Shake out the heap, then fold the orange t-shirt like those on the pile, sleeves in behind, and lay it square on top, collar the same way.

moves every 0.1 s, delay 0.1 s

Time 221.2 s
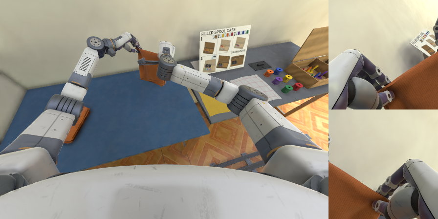C557 R499587395490573568512433573003t516534625i522551626m507552627r487547621l472549609e577580310 L465587411558573536452567443001t517466624i522449626m502450626r487453622l472451609e412584303 E500557

B491531528
B488544538
B487554547
B488561553
B489565556
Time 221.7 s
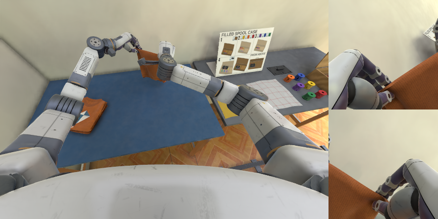C557 R498587395490573568512433573003t517534625i521552626m507552627r487547621l472549609e576580310 L465587411558573536452567443001t517466624i522449626m502450626r487453622l472451609e412584303 E500557

B491567558
B494564556
B497559552
B499551545
B501541536
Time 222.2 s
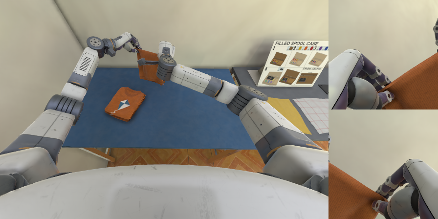C557 R499587395490573568511433573003t517534625i521552626m507552627r487547621l472549609e578580310 L466587411559573536452567443001t516466624i522449626m502450626r487453622l472451609e413584303 E500557

B502528525
B502515513
hold
hold
hold
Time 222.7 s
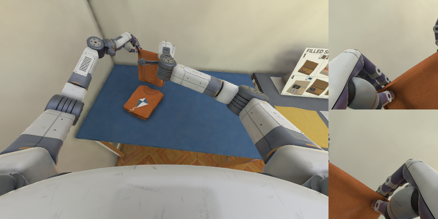C557 R499587395491573568512433573002t517534625i521552626m507552627r487547621l472549609e577580310 L466587411559573536452567443001t516466624i522449626m502450626r487453622l472451609e413584303 E500557

hold
hold
hold
hold
hold
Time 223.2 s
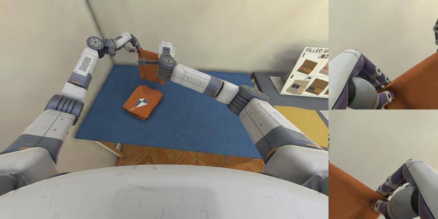C557 R499587395490573568512433573002t517534625i521552626m507552627r487547621l472549609e577580310 L466587411558573536452567443001t516466624i522449626m502450626r487453622l472451609e413584303 E500557

hold
hold
hold
hold
hold
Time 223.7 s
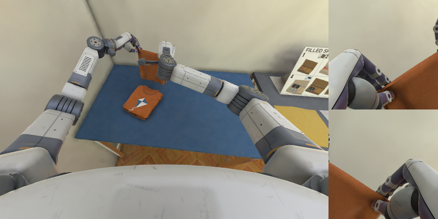C557 R499587395490573568512433573002t517534625i521552626m507552627r487547621l472549609e577580310 L466587411558573536452567443001t516466624i522449626m502450626r487453622l472451609e412584303 E500557

hold
hold
hold
hold
hold
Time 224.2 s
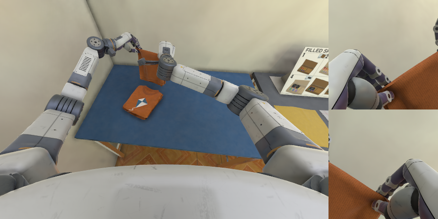C557 R499587395490573568512433573002t517534625i521552626m507552627r487547621l472549609e577580310 L466587411558573536452567443001t516466624i522449626m502450626r487453622l472451609e412584303 E500557

hold
hold
hold
hold
hold
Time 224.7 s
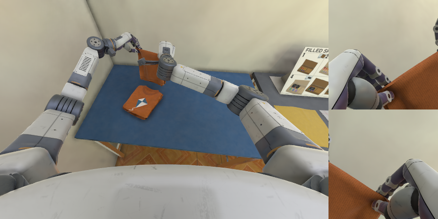C557 R499587395490573568512433573002t517534625i521552626m507552627r487547621l472549609e577580310 L466587411558573536452567443001t516466624i522449626m502450626r487453622l472451609e412584303 E500557

hold
hold
hold
hold
hold
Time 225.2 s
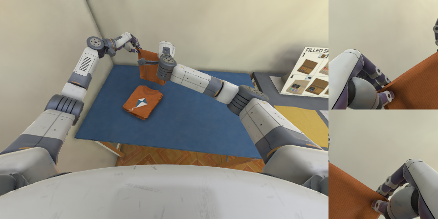C557 R499587395490573568512433573002t517534625i521552626m507552627r487547621l472549609e577580310 L466587411558573536452567443001t516466624i522449626m502450626r487453622l472451609e412584303 E500557

hold
hold
R501503502 L502503502
R503507505 L503507505
R504510507 L505509507
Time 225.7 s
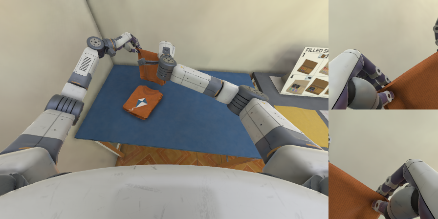C557 R499587395490573568512433573002t517534625i521552626m507552627r487547621l472549609e577580310 L466587411558573536452567443001t516466624i522449626m502450626r487453622l472451609e413584303 E500557

R505511507 L504510507500501500500
R504511506 L504510506
R503512504 L503511504
R501512503 L502512503
R500513501 L501514502
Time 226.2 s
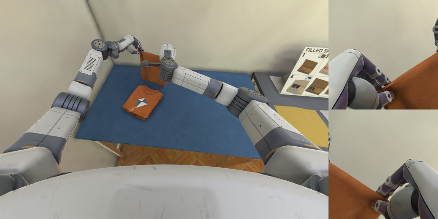C557 R501592399490573568512433573002t517534625i521552626m507552627r487547621l472549609e577582309 L468592414559573535451567444001t516466624i522449626m502450626r487453622l472451609e417583305 E500557

R500515501 L500516501
R501518500e499505498 L500517499
R500518499 L499517499
R499515498 L499516498
R498512496 L498513496
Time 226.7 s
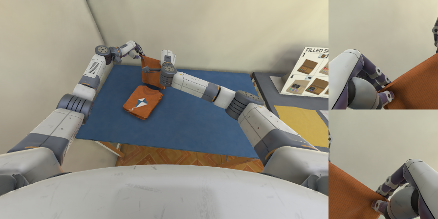C557 R501600399490573568512433573002t517534625i521552626m507552627r487547621l472549609e576585308 L468600414559573535451567444001t516466624i522449626m502450626r487453622l472451609e420586305 E500557

R497509492 L496509492
R494506486 L493505487
R491505481 L490504482
R489504479 L490505478
R489505478e497506497 L489505477
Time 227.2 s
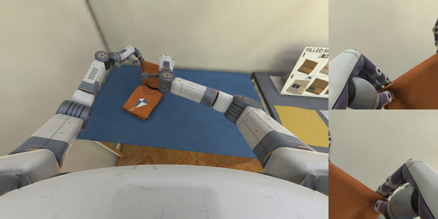C557 R498604394490573568512433573002t517534625i521552626m507552627r487547621l472549609e576588306 L466604410559573535451567444001t516466624i522449626m502450626r487453622l472451609e416591300 E500557

R490505478e497505497 L490505478
R490505479e497506497 L490505480
R491505480e496507496 L491505480
R491506480e496507496 L491505480
R491505481 L491505481
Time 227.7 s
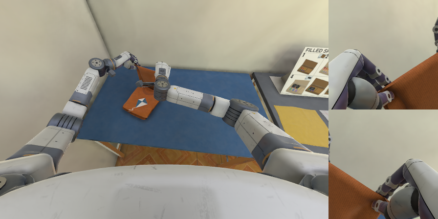C557 R493607384490572568512433573002t517534625i521552626m507552627r487547621l472549609e574592304 L461607399558573536451567444001t516466624i522449626m502450626r487453622l472451609e408597291 E500557

R491506482 L492506483e486505484
R492506484 L492506485
R493507485 L493507485
R494507487 L493507486
R494507487 L494507487
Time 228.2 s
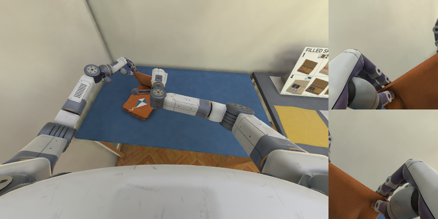C557 R489610375490572568512433573002t517534625i521552626m507552627r487547621l472549609e572595302 L457610391559573536451567444001t516466624i522449626m502450626r487453622l472451609e401600283 E500557

R494507488 L494507488
R495506489 L495507489
R496507490 L495507490
R496507491e497503499 L495506491
R496507491e497502499 L496507491
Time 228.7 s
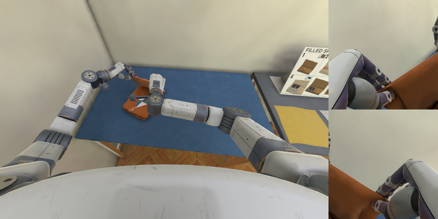C557 R487613369490573568512433573002t517534625i521552626m507552627r487547621l472549609e571598300 L454613385559573536451567444001t516466624i522449626m502450626r487453622l472451609e399602277 E500557

R496506492 L496507492
R497504495
R499502498 L499501498
hold
hold
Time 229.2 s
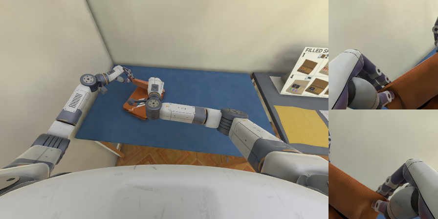C557 R485616366490572568512433573002t517534625i521552626m507552627r487547621l472549609e569599299 L452616382559573536451567444001t516466624i522449626m502450626r487453622l472451609e397603274 E500557

hold
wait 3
R499503497 L499503497
R497506494 L497506494
R496508491 L496508491
R496508491 L495508491
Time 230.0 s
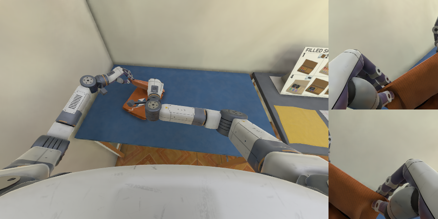C557 R484617365490573568512433573002t517534625i521552626m507552627r487547621l472549609e569600299 L452617380559573535451567444001t516466624i522449626m502450626r487453622l472451609e397604272 E500557

R496509491 L495509491
R495510490 L495511490
R495511489 L495511489
R494513488 L494512488
R494513487e494506496 L494513487
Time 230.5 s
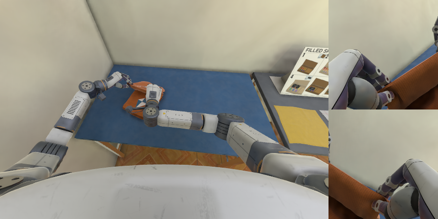C557 R482622360490573568512433573002t517534625i521552626m507552627r487547621l472549609e567603296 L449622376559573536451567444001t516466624i522449626m502450626r487453622l472451609e396606267 E500557

R493514486e494506495 L493514487
R493515486e494507494 L493515486
R493516485e493508492 L493515486
R494516485499500500500e493508493 L493516485
R493516485e493507492 L493516485
